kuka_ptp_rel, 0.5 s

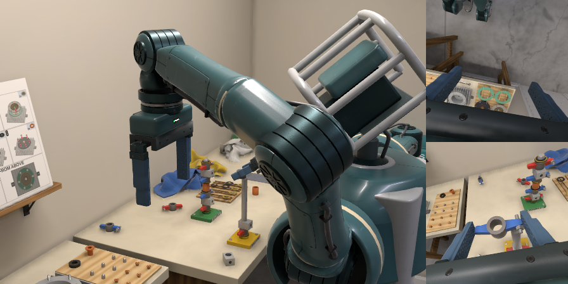R joints 102 101 -103 128 53 -42 -136, 461 -412 1067, 83 1 -56, 1 -100 -1, 75. L joints 10 138 24 105 -33 103 -151, 286 302 1308, 0 0 -100, 0 100 0, 110. Torso joints 421. Base. Camera -123 951 1605, 43 -86 -29, -90 -45 0

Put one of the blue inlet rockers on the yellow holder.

R: PTP_REL {A1 1.65, A2 7.15, A3 -1.66, A4 3.56, A5 1.39, A6 0.69, A7 -4.49}
R: GRIP(70.0)
L: PTP_REL {A1 0.17, A2 -0.31, A3 -0.22, A4 0.73, A5 -0.21, A6 -0.45, A7 0.24}
SET_torso({t1 3.5})
